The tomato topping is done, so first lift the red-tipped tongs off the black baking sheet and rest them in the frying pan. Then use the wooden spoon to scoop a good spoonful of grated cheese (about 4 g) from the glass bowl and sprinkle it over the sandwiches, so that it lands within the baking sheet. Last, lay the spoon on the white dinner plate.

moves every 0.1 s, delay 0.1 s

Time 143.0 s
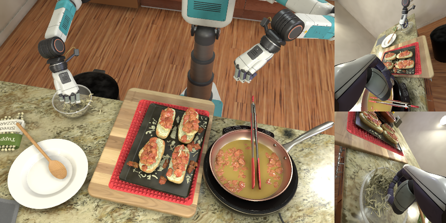C551 R410748466492599494555500416000t517540603i521550601m507532573r492530566l483531558e414686565 L563698447500600500592500538000t522455580i518450619m506463587r491469578l480468571e651678494

hold
hold
hold
hold
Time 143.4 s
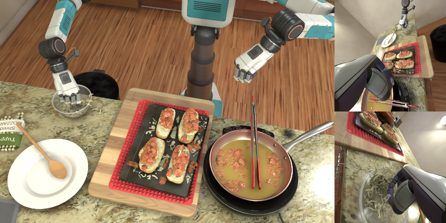C551 R411748466492599494555500416000t517540603i521550601m507532573r492530566l483531558e414686565 L563698447500600500592500538000t522455580i518450619m506463587r491469578l480468571e651678494

hold
hold
Rt501500499i500501500m500501503r499500502l501500503
Rt500495501i498509503m500502509r499500506l500501505
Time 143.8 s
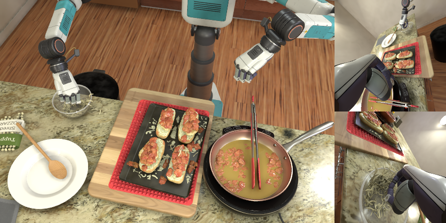C551 R411748466492599494555500416000t517540603i521550601m507532573r492530566l483531558e414686565 L563698447500600500592500539000t522455580i518450619m506463587r491469578l480468571e651678494

Rt500492499i498515504m500502512r499500505l500501508
Ri498513503m500503511r500500507l500500506
R500499501t500494501r500500505l500500504 L501499501
Rt500496501i499503500r500501503
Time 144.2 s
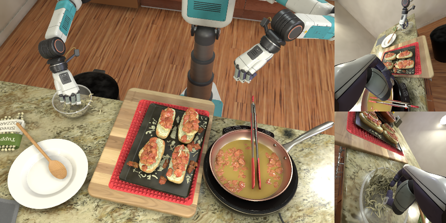C551 R411748466492599494554500416002t517533603i518564605m507535585r492530574l482531565e414686565 L563698448500600500592500538000t522455580i518450619m506463587r491469578l480468571e651678494

Rr500501502l500501502
Rr500501502l500501505
Rr500501502l500501504
R501498500
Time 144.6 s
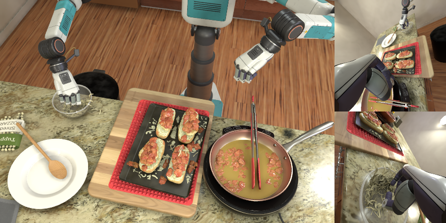C551 R411748466492599494555500416006t517530604i518565605m507536587r492531578l482532569e414686565 L563698447500600500592500539000t522455580i518450619m506463587r491469578l480468571e651678494

R501491500
R500484501 L500500501
R499483501
R500485500
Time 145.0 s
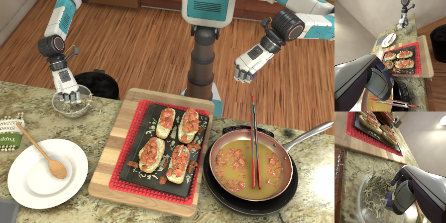C551 R411744466491599494555500416006t517530604i518566605m507536587r492531579l482532570e414684566 L563698447500600500592500539000t522455580i518450619m506463587r491469578l480468571e651678494

R500491500
hold
R500499501
L500499500
hold
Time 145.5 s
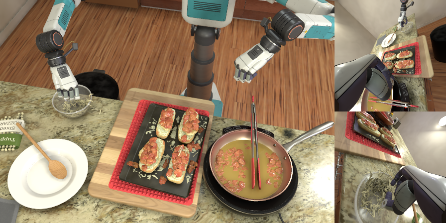C551 R411741466492599494555500416006t517530604i518566605m507536587r492531579l482532570e413683566 L563698447500600500592500539000t522455580i518450619m506463587r491469578l480468571e651678494

hold
R503499499500506500500t500497500i499503500
R507499498500512499500
R509498499499515498500
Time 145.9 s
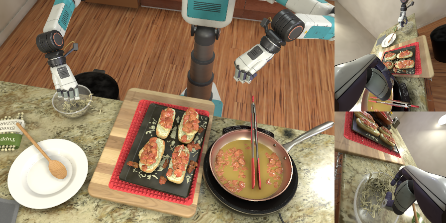C551 R412741465492600495549500413008t517528604i518567605m507536587r492531579l482532570e413683567 L563698447500600500592500539000t522455580i518450619m506463587r491469578l480468571e651678495

R509499498499516497500i500501500 L500500500
R508500497500516497500
R508499497500517498500
R509498498499517498500 L500499501
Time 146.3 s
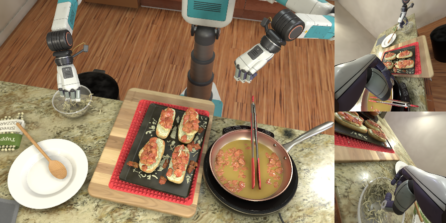C551 R416741464494600496526498404010t517527604i518568605m507536587r492531579l482532570e413682569 L563698447500600500592500539000t522455580i518450619m506463587r491469578l480468571e651678495

R510498498499516498500
R509499497500516498500
R510499496500516497500
R511499497500517497500
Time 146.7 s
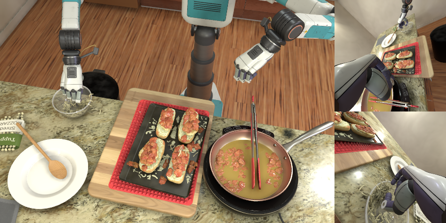C551 R420740463496600497501497400010t517527604i518568605m507536587r492531579l482532570e413682569 L563698447500600500592500538000t522455580i518450619m506463587r491469578l480468571e651678494

R509500498500516498500
R507503498500513498500
R507506498499510499500e501501494
R505507499499506500500e500498497
